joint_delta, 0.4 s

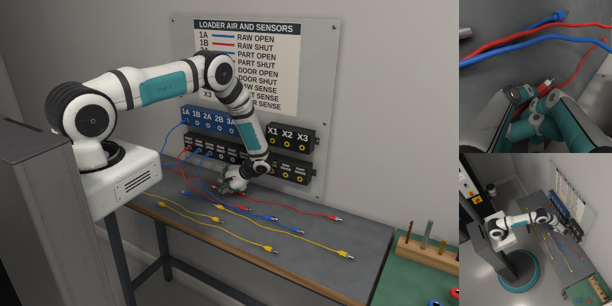R joints 15 80 76 -123 -57 100, 595 42 896, -1 73 -68, 95 23 23, 13, tips 0 -7 146, -14 4 120, 15 22 108, -5 9 148, 20 7 92. Torso joints 933. Base. Camera -322 -642 1646, 73 51 -46, 55 -83 -4

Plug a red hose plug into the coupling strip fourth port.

R499494506500500500498t500509494i499501498m500500500r501481489l500500502 B500500500
